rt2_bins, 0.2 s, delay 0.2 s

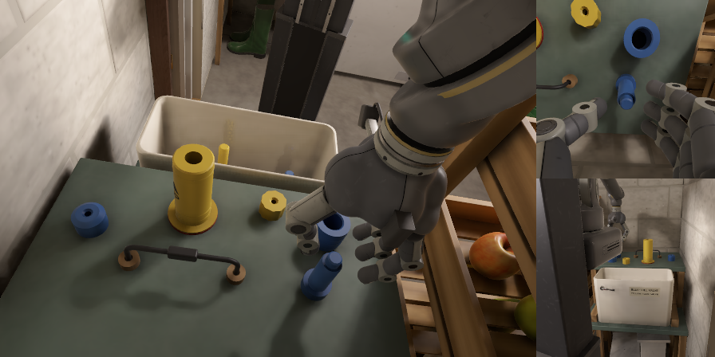R 732 222 1025, -1 1 -100, -29 96 1, 48, tips 0 -37 176, 30 34 178, 0 34 178, -30 34 178. Camera 980 145 1392, -64 -9 -76, -34 92 17

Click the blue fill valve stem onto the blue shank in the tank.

0 128 128 116 128 128 128 210 128 136 128 128 119 128 128 119 128 128 119 128
